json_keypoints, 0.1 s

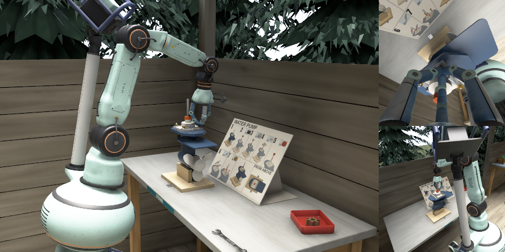R 379 53 999, -8 8 -99, -95 -29 5, 0, tips 0 -7 144, 7 4 144, -7 5 144. Base. Camera -430 -1376 1313, 46 87 -20, 88 -47 0
{"arm": {"points": [388.9, 43.5, 1117.7, 388.9, 56.3, 998.0, 369.6, 50.4, 999.1], "thumb": [0.0, -6.7, 144.0], "index": [7.5, 4.4, 144.2], "middle": [-7.4, 5.0, 144.4]}, "base": [0.0, 0.0, 0.000]}

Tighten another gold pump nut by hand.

{"arm": {"points": [393.4, 37.7, 1118.0, 395.6, 60.2, 998.9, 364.8, 43.7, 1000.3], "thumb": [0.0, -16.7, 146.0], "index": [14.4, 8.4, 146.2], "middle": [-14.4, 9.0, 146.4]}, "base": [0.1, 0.0, 0.000]}
